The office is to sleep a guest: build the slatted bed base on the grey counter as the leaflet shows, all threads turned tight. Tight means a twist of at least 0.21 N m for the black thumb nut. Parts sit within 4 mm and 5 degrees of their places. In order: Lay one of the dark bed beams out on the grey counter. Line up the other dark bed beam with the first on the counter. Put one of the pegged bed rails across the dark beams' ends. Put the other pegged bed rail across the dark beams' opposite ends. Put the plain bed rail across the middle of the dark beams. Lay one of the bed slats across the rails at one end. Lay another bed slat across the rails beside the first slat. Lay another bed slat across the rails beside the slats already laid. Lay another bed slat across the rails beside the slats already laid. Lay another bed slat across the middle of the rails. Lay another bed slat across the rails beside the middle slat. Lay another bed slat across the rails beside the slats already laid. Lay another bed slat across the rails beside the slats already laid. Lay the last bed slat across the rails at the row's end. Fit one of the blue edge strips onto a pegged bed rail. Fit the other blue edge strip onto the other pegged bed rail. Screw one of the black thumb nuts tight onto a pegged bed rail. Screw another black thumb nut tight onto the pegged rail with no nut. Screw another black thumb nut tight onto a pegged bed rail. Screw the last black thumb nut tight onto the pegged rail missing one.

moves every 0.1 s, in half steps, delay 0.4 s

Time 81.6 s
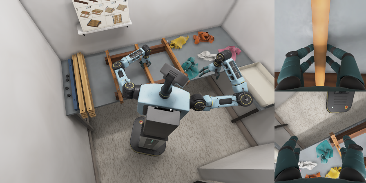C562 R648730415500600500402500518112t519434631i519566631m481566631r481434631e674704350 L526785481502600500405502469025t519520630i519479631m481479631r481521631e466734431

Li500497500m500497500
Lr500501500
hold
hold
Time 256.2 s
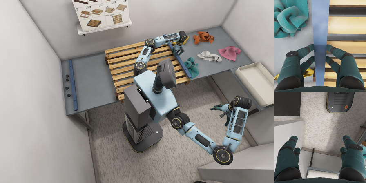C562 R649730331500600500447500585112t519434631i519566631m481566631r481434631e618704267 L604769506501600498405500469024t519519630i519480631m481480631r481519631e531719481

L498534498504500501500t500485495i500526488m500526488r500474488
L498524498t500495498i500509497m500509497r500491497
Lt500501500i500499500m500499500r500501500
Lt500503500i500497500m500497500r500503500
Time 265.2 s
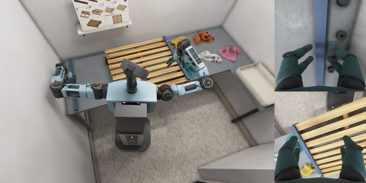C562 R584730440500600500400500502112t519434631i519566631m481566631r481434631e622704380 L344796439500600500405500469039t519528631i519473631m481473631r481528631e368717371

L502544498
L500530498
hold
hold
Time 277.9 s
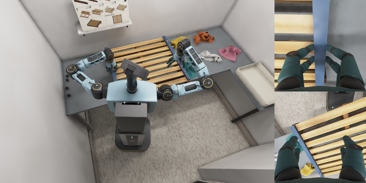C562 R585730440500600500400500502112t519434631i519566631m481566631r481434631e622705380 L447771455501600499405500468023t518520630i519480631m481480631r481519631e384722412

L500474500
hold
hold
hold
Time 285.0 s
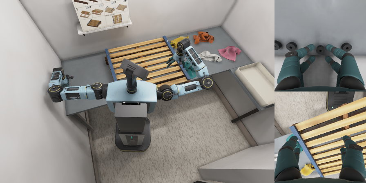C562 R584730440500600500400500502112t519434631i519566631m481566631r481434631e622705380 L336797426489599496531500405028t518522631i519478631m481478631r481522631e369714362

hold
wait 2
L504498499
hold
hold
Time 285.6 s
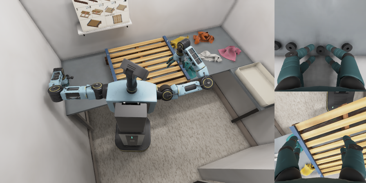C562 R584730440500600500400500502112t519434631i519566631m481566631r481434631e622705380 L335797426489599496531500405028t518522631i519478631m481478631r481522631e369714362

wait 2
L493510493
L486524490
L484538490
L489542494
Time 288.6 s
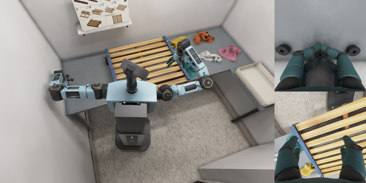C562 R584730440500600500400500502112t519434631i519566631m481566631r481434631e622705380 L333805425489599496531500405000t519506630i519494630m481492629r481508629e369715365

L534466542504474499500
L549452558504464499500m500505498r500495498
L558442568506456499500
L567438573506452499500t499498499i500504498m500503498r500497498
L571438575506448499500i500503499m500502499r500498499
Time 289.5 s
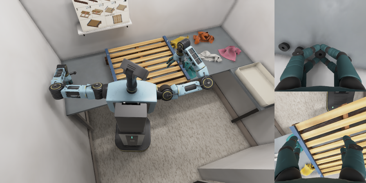C562 R584730440500600500400500502112t519434631i519566631m481566631r481434631e622705380 L343795436490599497554503416000t519507630i519493630m481492630r481508629e368716368

L588450566506448497500t499495498i500507496m500507497r500493497
L592452564506448497500i500507497
L596456561504448497500m500506498r500494498
L598456561504448497500t500497499i500506498m500505498r500495498e516502566
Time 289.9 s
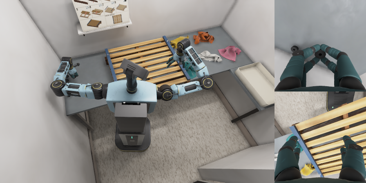C562 R584730440500600500400500502112t519434631i519566631m481566631r481434631e622705380 L355786448491600497575505435000t519507630i519493630m481491630r481509629e369718375

L598458561504448497500e520498570
L598458561506448497500i500505498m500504498r500496498e525496573
L598458561506450497500t500497499r500497499e529496575
L596456563504450497500t500498499i500504498m500503499
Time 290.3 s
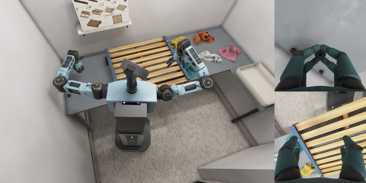C562 R584730440500600500400500502112t519434631i519566631m481566631r481434631e622705380 L369778459493600498591505459000t519507630i519494630m481492629r481508629e370719384

L594454563504448497500i500503498m500502499r500498499
L594454563504448497500
L594454563504448497500t500499499i500503499
L594454563504448497500t500498499i500504499m500503499r500497499
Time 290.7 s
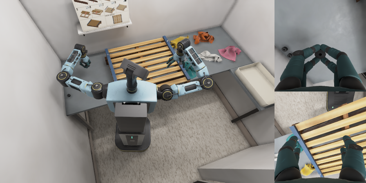C562 R585730440500600500400500502112t519434631i519566631m481566631r481434631e622705380 L385772470495600498599505487000t519507630i519494630m481492629r481508629e374719395

L592454564504448497500t499497499i500506498m500505498r500495498
L594454563504450497500t499495498i500508496m500507497r500493497
L594454561504450497500e577476572
L594454561504450497500i500506497m500506498r500494498
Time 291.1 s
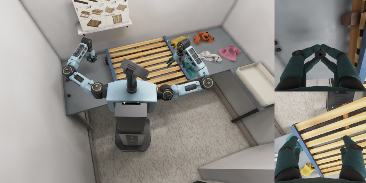C562 R585730440500600500400500502112t519434631i519566631m481566631r481434631e622705380 L400765481497600498599504516000t519507630i519493630m481492630r481509629e381718408

L591454560502450498500t500496499m500505498r500495498
L585458554502454498500
L571464544502462500500t500497499i500505498m500504498
L551478529502472500500t500498499m500503499r500497499
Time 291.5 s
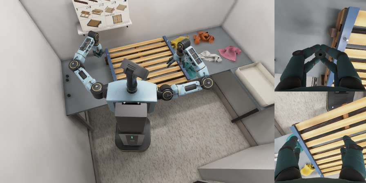C562 R585730440500600500400500502112t519434631i519566631m481566631r481434631e622705380 L415757491499600499590502543000t519507630i519494630m481492629r481508629e391716420

L526496514i500503499m500502499r500498499
L511508505t500499500i500502499m500501500r500499500
L500512500
L498510498502500500500r500499500
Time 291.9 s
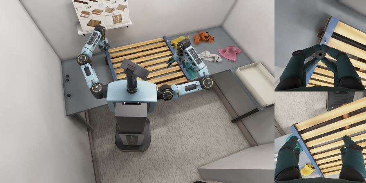C562 R585730440500600500400500502112t519434631i519566631m481566631r481434631e622705380 L429750501500600499576501565000t519507630i519494630m481492630r481508629e406711430

Lt499500500i500501500m500501500r500499500
Lm500499500r500500501
Lt500501500i500501500r500501500
Lt500501500i500499500
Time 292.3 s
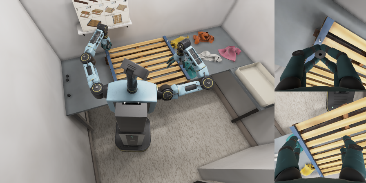C562 R585730440500600500400500501112t519434631i519566631m481566631r481434631e622705380 L433750503500600499571501570000t519507630i519493630m481491630r481509630e410711432

Lm500499500r500501500
hold
Lt500499500i500502500m500501500r500499500
Lt500498499i500503499m500503499r500498499
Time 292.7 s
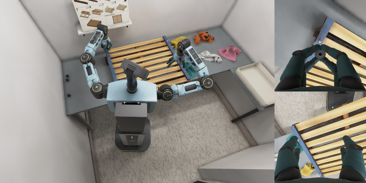C562 R585730440500600500400500502112t519434631i519566631m481566631r481434631e622705380 L433751503500600500571500570000t519508631i519493630m481491630r481509630e409712432

L497500496
hold
Lm500501500
hold
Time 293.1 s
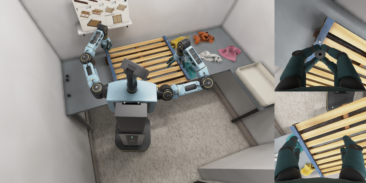C562 R585730440500600500400500502112t519434631i519566631m481566631r481434631e622705380 L433751503500600500571500570000t519508631i519492630m481490630r481509630e409712432

hold
L496516499
L492532501
L490550503
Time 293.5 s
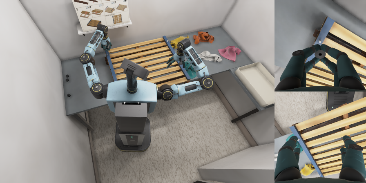C562 R585730440500600500400500502112t519434631i519566631m481566631r481434631e622705380 L433751503500600500571500570000t519507630i519493630m481491630r481509630e409712432

L488558504
L492556503
L494546501
L498534498
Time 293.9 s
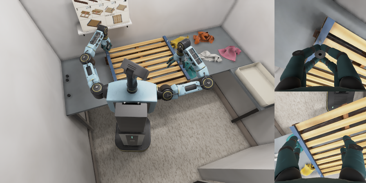C562 R585730440500600500400500502112t519434631i519566631m481566631r481434631e622705380 L432753503500600500571500570000t519507630i519493630m481491630r481509630e409713432

L497522496
L497516496
L497514496
L500514498
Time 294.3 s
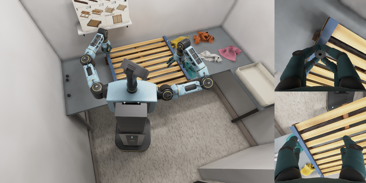C562 R585730440500600500400500502112t519434631i519566631m481566631r481434631e622705380 L431762504500600500571500570000t519507630i519493630m481491630r481509630e408717432

L500516498
L500516498
L499514496
L499510496
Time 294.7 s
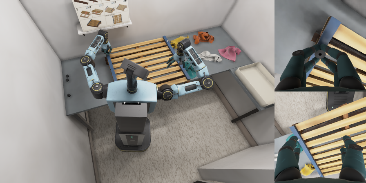C562 R585730440500600500400500502112t519434631i519566631m481566631r481434631e622705380 L431766504500600500571500570000t519507630i519493630m481491630r481509630e408718431

hold
hold
L499500496500544500500e502492500
L499500496500590500500i500503499m500502499r500498500
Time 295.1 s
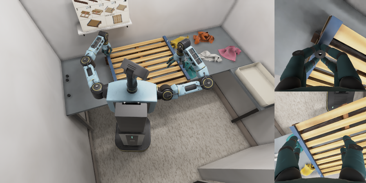C562 R585730440500600500400500502112t519434631i519566631m481566631r481434631e622705380 L431769504500600500571500570000t519507630i519493630m481491630r481509630e408720431

L499500496500626500500
L499500496500638500500m500502499r500497499
L499500496500642500500
L499500496500644500500
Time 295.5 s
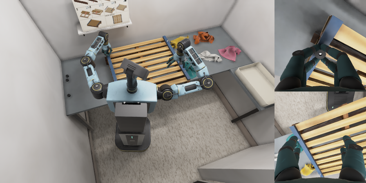C562 R585730440500600500400500502112t519434631i519566631m481566631r481434631e622705380 L431769504500600500572500570000t519508630i519493630m481492630r481509629e408720431

L499500496500644500500m500501500e502494502
L499500496500644500500
L499500496500644500500
L499500496500644500500r500498500
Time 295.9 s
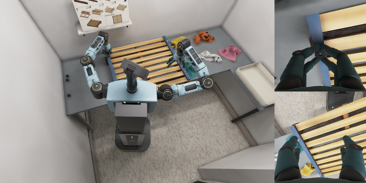C562 R585730440500600500400500502112t519434631i519566631m481566631r481434631e622705380 L431769505500600500600500502000t519507630i519493630m481492629r481509630e408719431

L499500496500644500500i500503499
L499500496500644500500r500499500
L499500496500644500500t499500500i500502499m500501500e502496502
L497500496498644500500m500500499
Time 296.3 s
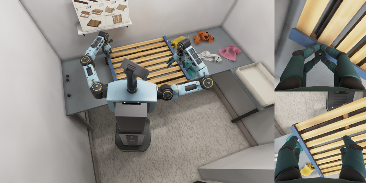C562 R585730440500600500400500502112t519434631i519566631m481566631r481434631e622705380 L431769505500600500571500429000t519507630i519493630m481492630r481509630e408718431

L497500496498644500500m500499500r500501500
L499500496500644500500i500501499
L500500498500644500500i500502499m500501500r500499500
L499500496500644500500t500499499i500504498m500502499r500498499e502496502
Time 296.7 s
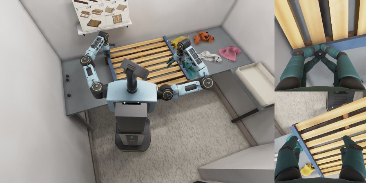C562 R585730440500600500400500502112t519434631i519566631m481566631r481434631e622705380 L431769504500600501498501400000t519507630i519492631m481492630r481508630e407719431

L499500496500644500500t500498499i500505498m500503499r500497499
L499498496500644500500m500503499
L499498496500644500500t500497499i500507497m500505498r500495498
L499498496500644500500t500496499m500506498r500494498
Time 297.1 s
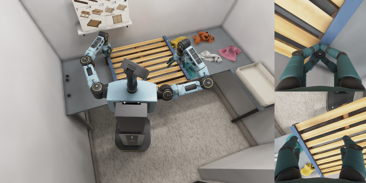C562 R585730440500600500400500502112t519434631i519566631m481566631r481434631e622705380 L431769504500600500427500432000t519507630i519492630m481491630r481509630e407718431

L499498496500644500500m500505498e505496503
L499498496500644500500t500497499r500495498
L499498496500644500500t500498499i500505498m500503499r500496498
L499498496500644500500t499499500i500504499m500502500r500497499
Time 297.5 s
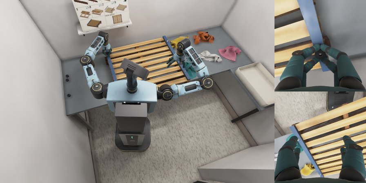C562 R585730440500600500400500501112t519434631i519566631m481566631r481434631e622705380 L431769504500600500400500506000t519507630i519493630m481492629r481508630e407718431

L499498496500644500500t499501500i500501499m500499500r500500499
L499500496500636500500t499506501i500495501m500494501r500504501e505496503
L500500498500600500500t500509501i500491501m500491501r500507501
L500500498500550500500t500509501i500490501m500490502r500508501
